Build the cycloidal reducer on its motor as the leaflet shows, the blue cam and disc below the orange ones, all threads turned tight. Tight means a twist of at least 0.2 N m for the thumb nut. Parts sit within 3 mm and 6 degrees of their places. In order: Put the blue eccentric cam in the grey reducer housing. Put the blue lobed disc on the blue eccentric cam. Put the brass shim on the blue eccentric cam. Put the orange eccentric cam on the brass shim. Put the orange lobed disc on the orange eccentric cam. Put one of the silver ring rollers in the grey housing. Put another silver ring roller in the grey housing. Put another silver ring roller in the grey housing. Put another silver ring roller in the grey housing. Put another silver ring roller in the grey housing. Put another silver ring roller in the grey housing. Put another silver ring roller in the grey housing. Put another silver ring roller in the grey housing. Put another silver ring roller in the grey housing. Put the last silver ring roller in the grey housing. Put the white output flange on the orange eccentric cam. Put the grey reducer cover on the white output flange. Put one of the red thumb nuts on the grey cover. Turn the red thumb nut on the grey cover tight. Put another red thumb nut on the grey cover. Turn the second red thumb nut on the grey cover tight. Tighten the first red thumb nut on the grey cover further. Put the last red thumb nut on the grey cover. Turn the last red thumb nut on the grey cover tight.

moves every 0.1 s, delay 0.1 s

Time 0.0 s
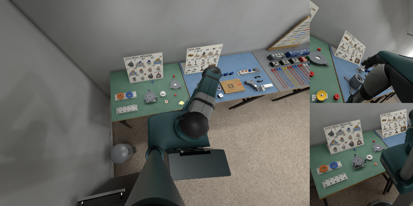C569 R575722332520588542546453576096t515488623i521606624m504606625e585626341

hold
B500500503
B500500509
B500500519
B500500530
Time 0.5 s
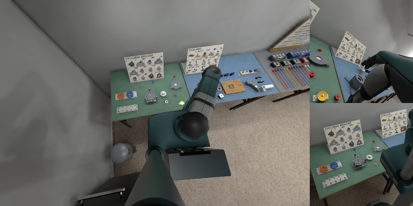C569 R575722332520588542546453576096t515488623i521606624m504606625e586626341

B500500540
R499500500 B500500549
B500500557
B500500564
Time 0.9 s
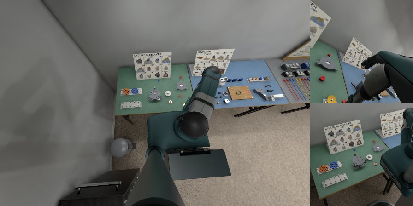C569 R575722332520588542546453576096t515488623i521606624m504606625e587626340

B500500570
B500500576
B500500580
B500500584
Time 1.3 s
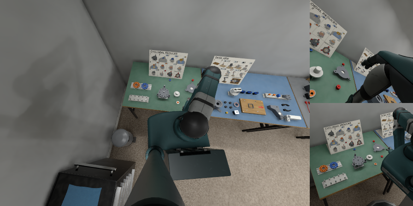C569 R575722332520588542546453576096t515488623i521606624m504606625e588626340

B500500586
B500500587
B500500587
B500500585
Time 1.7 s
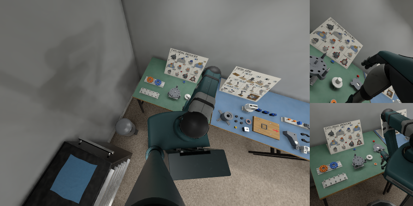C569 R575722332520588542546453576096t515488623i521606624m504606625e588626340

B500500583
B500500579
B500500574
B500500567
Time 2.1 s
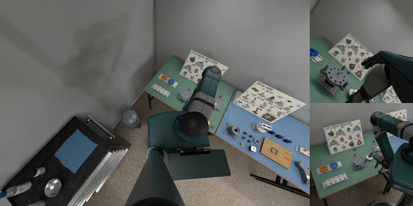C569 R575722332520588542546453576096t515488623i521606624m504606625e587626340

B500500561
B500500553
B500500544
B500500535
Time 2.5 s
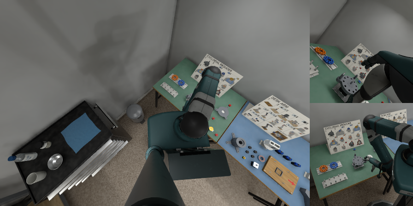C569 R575722332520588542546453576096t515488623i521606624m504606625e587626340

B500500526
B500500515
R501500500 B501500504
B508500491
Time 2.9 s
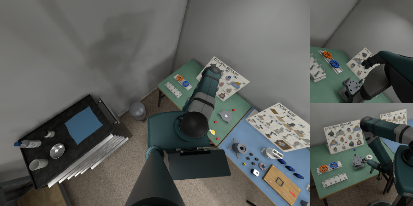C569 R575722332520588542546453576096t515488623i521606624m504606625e585626341

B520500476
B533499460
B544498446
R501501502 B552497435
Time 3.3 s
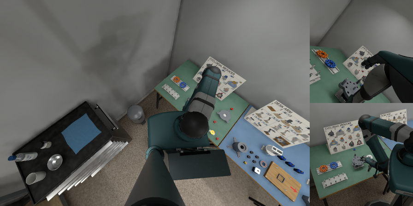C569 R575722332520588542546453576096t515488623i521606624m504606625e584626340

B559496428
B563495424
B564495423
B562496426
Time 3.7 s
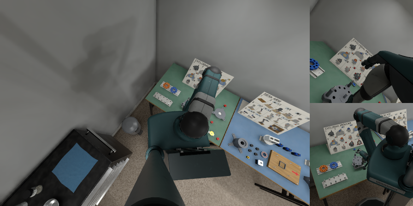C569 R576722332520588542546453576096t515488623i521606624m504606625e583626339

B558496431
B551497439
B541498451
B530499465
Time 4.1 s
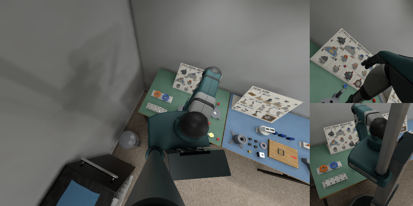C569 R576722331520589542546454576096t515488623i521606624m504606625e584626339

B518499479
R500499498
R499499498
hold
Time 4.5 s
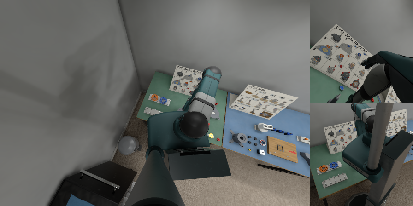C569 R575722331520589542546454576096t515488623i521606624m504606625e585626340

hold
hold
hold
Ri499500500m500495500
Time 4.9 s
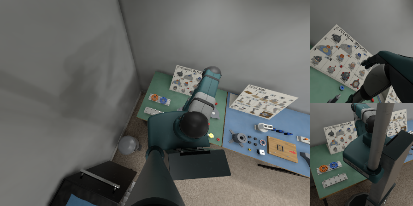C569 R575722331520588542546454576096t515488623i521606624m504606625e585626341

Ri497500500m500471496
Ri495500500m501447477
Ri495500500m502447460
Rm502469455
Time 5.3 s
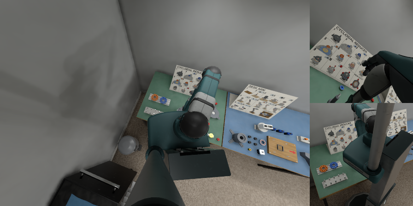C569 R575722331520588542546453576081t515488623i517605624m505563612e585626341

Rm501489471
Rm500499489
Rm500499497
hold
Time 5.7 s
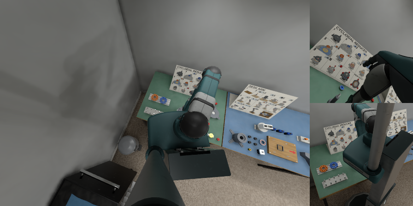C569 R575722331520588542546453576072t515488623i515605624m506544576e585626341

hold
Rm500500499
Rt500501501i500498501
R501501501499501501500t500512502i500483502
R504503504498502503500t500512501
R509507508497504507500t500513501i500487500
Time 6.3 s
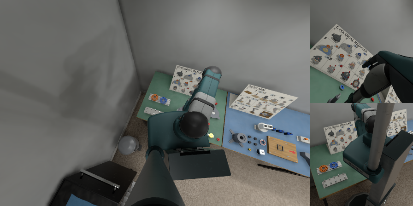C569 R576722332519589541547455576062t515493624i515595626m506544574e585626341

R513512512496507511500t500508500i500491499
R517515514495509514500i500489500
R519516516494510515500t500503498i500495500
R520517516493510515500t500508499i500495500
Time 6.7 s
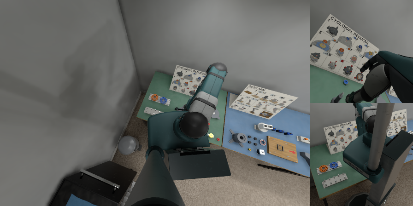C569 R581728336509593535561467572043t515504625i515581625m506544574e588618340

R521517517493511515500t500511500i500497500
R522519518494511515500t500501500i500498500
R523521519496512514500t500509500i501488499m500500499
R525525520498513513500t500503500i500499500m501500500
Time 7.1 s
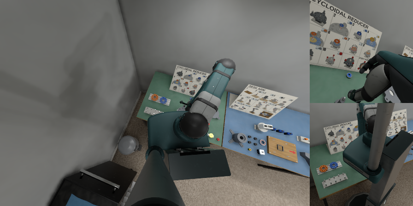C569 R588736344493596527576488564034t515511624i515577625m506544574e592609338

R527528521500515512500t500504500m500500501
R529532522504515510500t500502500m500500501
R530535522507515508500
R530536522510514506500t500501500
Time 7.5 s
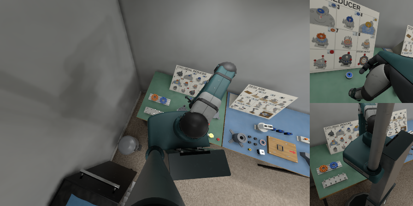C569 R599748353483593532588500547029t515516624i515576625m506544575e595613336

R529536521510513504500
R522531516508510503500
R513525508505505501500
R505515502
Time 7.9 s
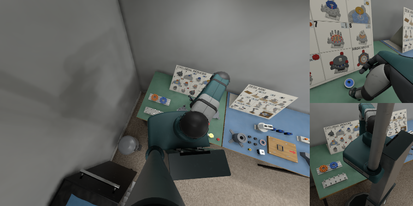C569 R608762362484588546595501532028t515517624i515576625m506544575e596628333

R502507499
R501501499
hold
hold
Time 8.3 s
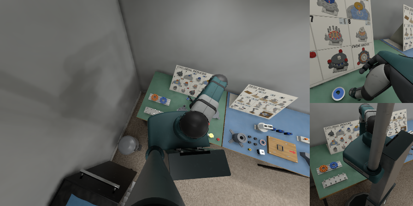C569 R609764362485587546595500531028t515517624i515576625m506544575e596633332

hold
R500498500
R498492500
R495487500499498500500
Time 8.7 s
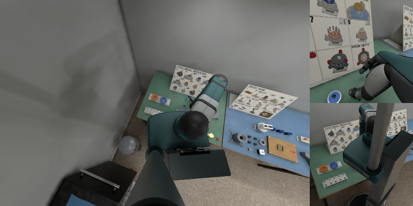C569 R609764362485587546595500531028t515517624i515576625m506544575e596632332

R485492502495493498500
R476501502493488497500
R476506502493488497500
R482507502495491498500
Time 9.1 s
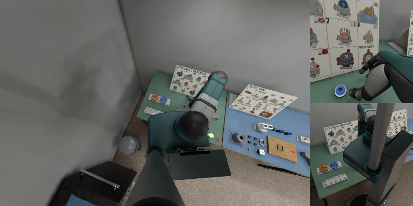C569 R603762362482590539591500542028t515517624i515576625m506544575e594628335

R490504502
R496501501499498500500
R499500500
hold
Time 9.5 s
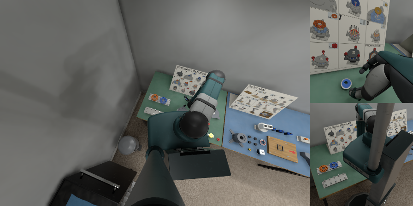C569 R599763362481592534588500547028t515517624i515576625m506544575e591629337

R499501501
R498504504500499500500
R496509507500498500500
R494516510500497500500
R492521511500497500500
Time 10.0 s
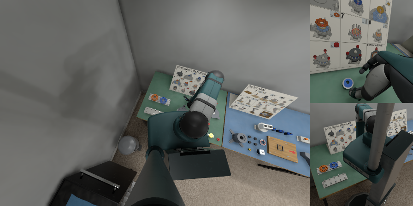C569 R598765364481592534587500549028t515517624i515576625m506544575e590631337

R493520510
R496515507500498500500
R498508503
hold
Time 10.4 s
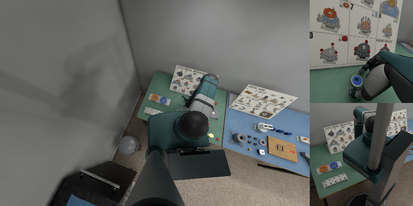C569 R596773367479592533586500552028t515517624i515576625m506544575e587638337

hold
R500500500
Rt500505500i500495500
hold
Rt500505500i500495500
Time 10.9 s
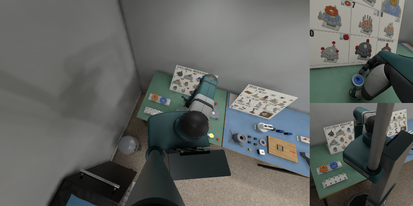C569 R596774368479592533585500552025t515519625i515574625m506544575e586638337

Rt500505500i500495500
Rt500504500i500495500
Rt500504500i500495500
Rt500505500i500497500
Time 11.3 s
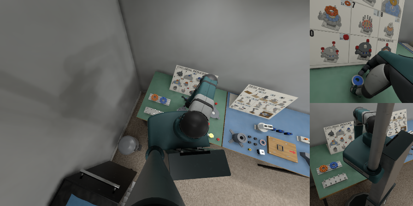C569 R596774368479592533585500552017t516524625i515568626m506544575e586638337

Rt500502499m500500499
Ri500498499m500500498
R500500500498498499500
R500500501496495497500t500501500m500500498
R500499502493490494500i500499500
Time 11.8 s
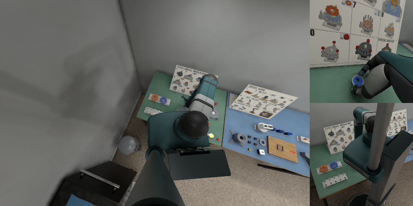C569 R596774368480593531584500554017t515524624i515568625m506544573e586638337

R500499503490486492500
R499499503489482491500
R498499503489480490500
R498499503490479489500t500502500i500498500
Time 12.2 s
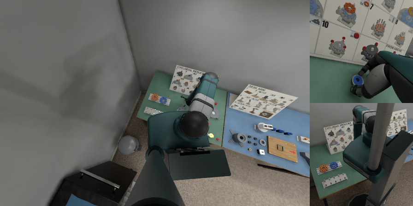C569 R596774368486598515571500570017t516524624i515568626m506544572e586635338

R499499503491479488500
R498500502492480489500
R498500501493482490500
R498500501496487492500
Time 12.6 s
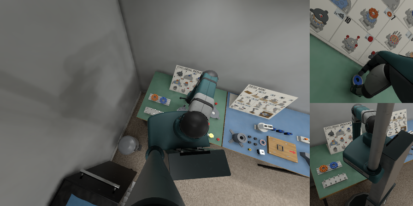C569 R596774368500600500548500588017t516524625i515568626m506544572e585633340

R498500501498491494500
R499500500
R500500500499498499500
hold
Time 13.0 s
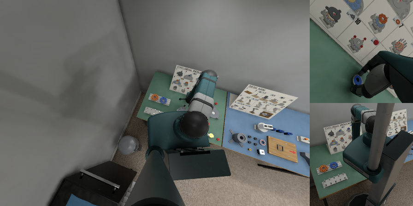C569 R595774368507600497538500592017t516524625i515568626m506544572e584633340

R500500500
Rt499504499i500496499
Rt500508498i501492498m500500498
Rt500510498i501490498m500500497
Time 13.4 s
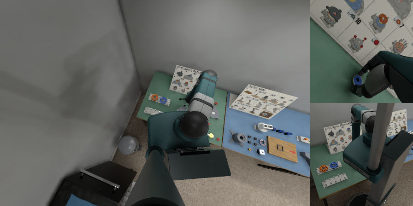C569 R595774368507600497538500593016t515525625i515568626m506544572e584633340

Rt501510498i501490498m500500497
R500499500m500500497
R500496500m500500497
R500492500m500500497
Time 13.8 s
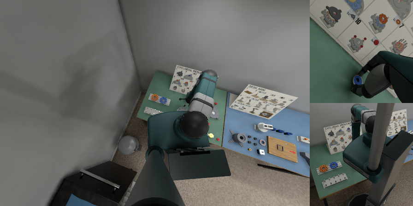C569 R595773368507600497538500593015t515525624i515567626m506544568e584633340

R500488500
R500483500m500500497
R500473500
R500461500
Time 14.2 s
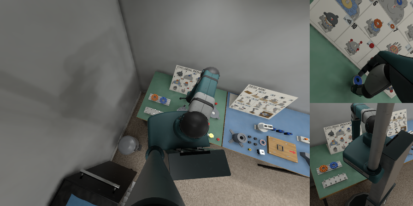C569 R595768368507600497538500593015t515525624i515567626m507544564e584628341

R500452500m500501499
R500448500
R500449500
R500453500
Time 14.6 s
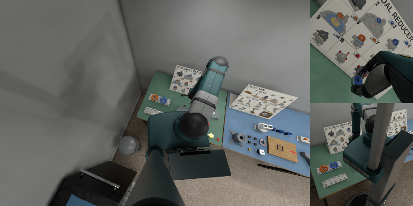C569 R595748368507600497538500593015t515525624i515567626m507545563e585610343

R500464500
R500476500
R500488500
hold
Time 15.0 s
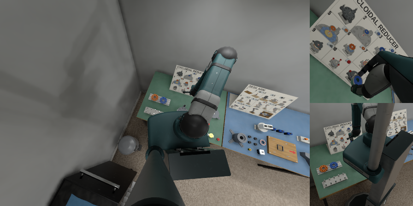C569 R595735368507600497538500593016t515525624i515567626m507545563e584595341

hold
hold
R501500500 B499500503
B496500512
B492500524
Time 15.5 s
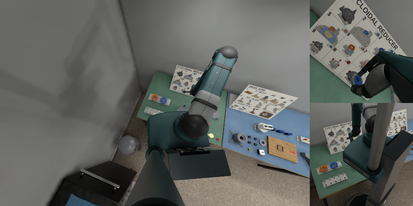C569 R595734368507600497538500593016t515525624i515567626m507545563e584593340

R499499499 B488500535
R499499499 B484499545
B481499555
R499500500 B479499563
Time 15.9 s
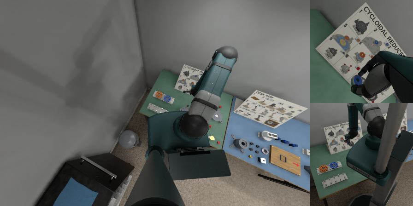C569 R595734368507600497538500593016t515525624i515567626m507545563e586593341

B477499568
B475498575
B474498577
B474498578
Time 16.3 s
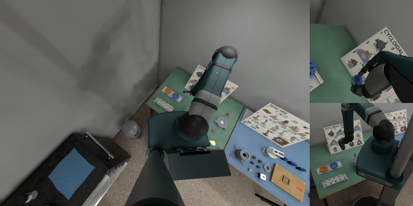C569 R595734368507600497538500593016t515525624i515567626m507545563e586593341

B475499574
B476499571
B478499566
B481499559
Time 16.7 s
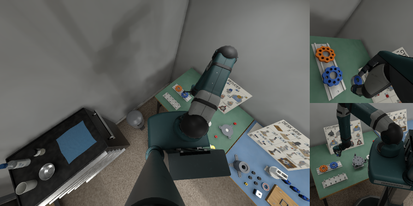C569 R595734368507600497538500593016t515525624i515567626m507545563e586593341

B485499548
B488500539
R501500501 B492500528
R501500500 B496500515
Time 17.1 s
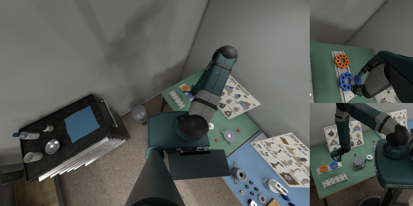C569 R595734368507600497538500593016t515525624i515567626m507545563e584593341

R501500500 B498500502
B496500489
B491500474
B485500459
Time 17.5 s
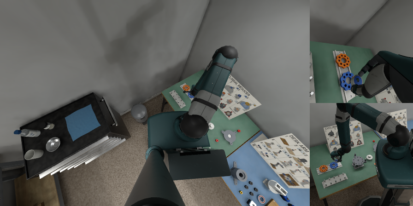C569 R596734368507600497538500593016t515525624i515567626m507545563e583593341

R501499498 B481501446
R501500498500501500500 B477501434
R501500500 B475502425
R500500500 B472502418
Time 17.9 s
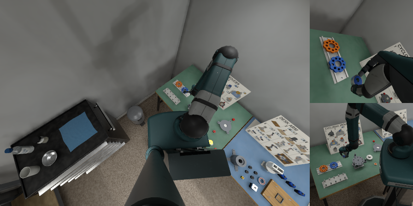C569 R596734368507600497538500592016t515525624i515567626m507545563e582593342

B471503414
B470503413
B470503414
R500500500 B471503418
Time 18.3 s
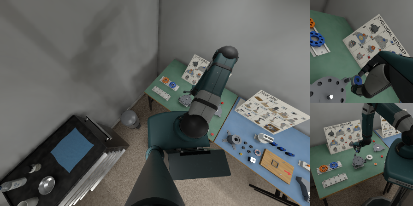C569 R596734368507600497538500592016t515525624i515567626m507545563e581593343

B474502425
B477502433
R499500501500500500500 B480502444
B484501455
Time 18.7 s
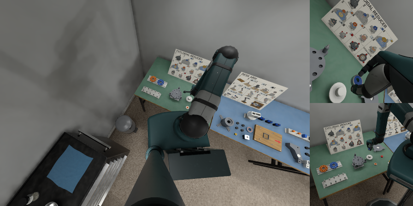C569 R596734368507600497538500592016t515525624i515567626m507545563e582593343

B488501470
R499500500 B494501484
R499500501
hold
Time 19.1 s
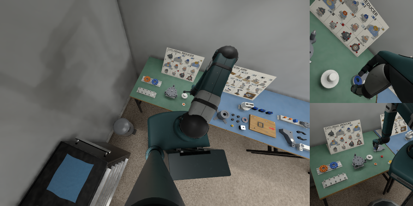C569 R595734368507600497538500592016t515525624i515567626m507545563e584593341

R500500501
hold
hold
R493501503500498500500 B500500500
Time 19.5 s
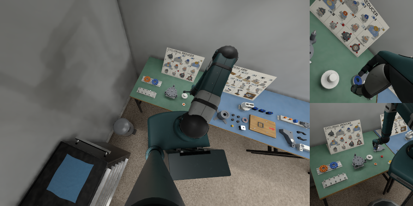C569 R596734368507600497538500592016t515525624i515567626m507545563e584593341

R483502506500496500500
R471504510500492500500
R460505513500489500500
R452506516500487500500
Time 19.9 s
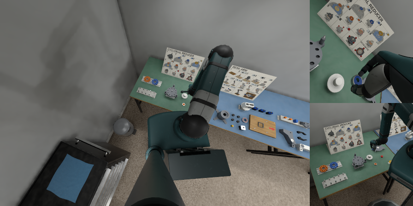C569 R587735371507600497531500595016t515525624i515567626m507545563e580594343

R448506517500487500500
R446507517500486500500
R446507517500486500500
R449506517501487500500
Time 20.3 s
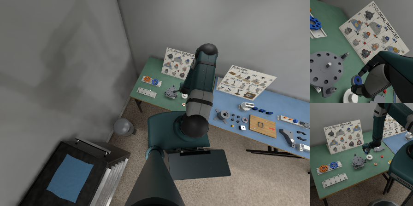C569 R567738378508600499512500599016t515525624i515567626m507545563e565597349

R454507515501489501500
R466510511500492501500
R480512505
R491508502500498500500
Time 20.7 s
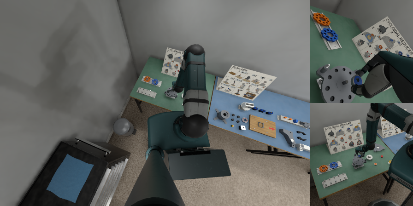C569 R552742383508600500498500600016t515525624i515567626m507545563e553600351

hold
hold
hold
R500501500
R501503500
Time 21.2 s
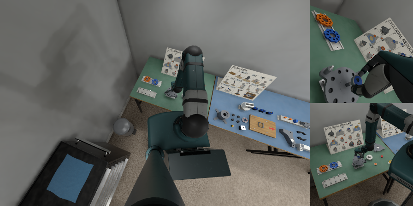C569 R550743383508600500497500600016t515525624i515567626m507545563e551602352

R501505500
R501506500
R500506500499500500500
R500506500
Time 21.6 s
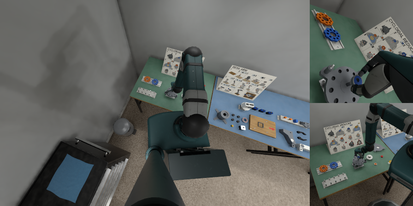C569 R550745383508600500497500600016t515525624i515567626m507545563e551604352

R501506500
R501506499
R501506499500499499500
R500506500
